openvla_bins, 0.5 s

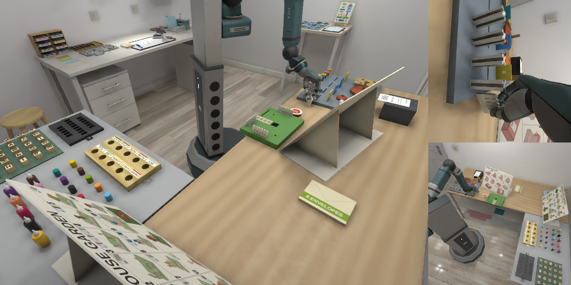R 466 -219 1085, -7 100 0, 99 7 -14, 0, tips 15 38 125, 24 52 125, 7 55 126. Base. Camera 1357, -2 -79 -62

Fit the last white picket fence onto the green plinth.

130 128 127 118 120 125 0 128 128 128 128 128 128 128 128 128 128 128 128
